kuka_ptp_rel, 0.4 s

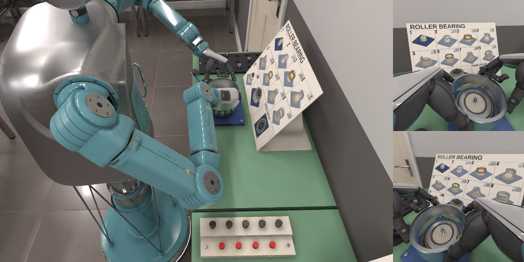R joints 47 16 -75 113 7 -69 105, 419 98 953, 5 63 -78, 100 -8 0, 67, tips 7 -8 123, 11 105 123, 6 44 71. L joints 67 72 -93 121 41 -21 84, 425 183 954, -4 -63 -77, -100 6 1, 68, tips 7 9 122, 10 -104 123, 6 -44 71. Torso joints 364. Base. Camera 209 -642 1637, 9 66 -75, 98 -18 -4

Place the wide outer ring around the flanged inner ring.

R: PTP_REL {A1 -0.14, A2 -0.20, A3 -0.10, A4 -0.47, A5 0.83, A6 -0.37, A7 -0.30}
R: GRIP(52.7)
L: PTP_REL {A1 -1.03, A2 -0.41, A3 -0.18, A4 -1.00, A5 -0.40, A6 1.51, A7 -0.01}
L: GRIP(53.0)
L: SET_thumb({thumb_x -1.0, thumb_y 0.2, thumb_z 0.2})
